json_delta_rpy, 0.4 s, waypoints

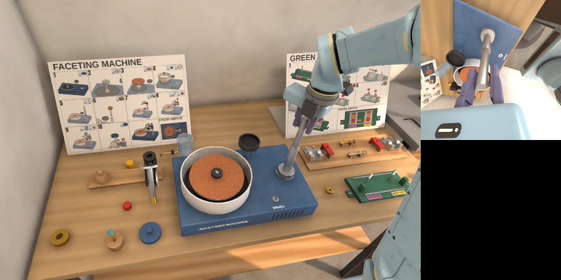R 3 -389 263, 0 -1 -100, -54 84 -1, 24. Base. Camera 344 29 690, -16 -69 -71, -98 19 4

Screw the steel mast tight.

{"arm": {"position": {"x": 4.6, "y": -2.5, "z": 0.0}, "rotation": {"roll": 0.0, "pitch": 0.0, "yaw": -15.7}, "grip": 0.13}, "base": {"forward": 0.1, "left": 0.0, "turn_left": 0.0}}
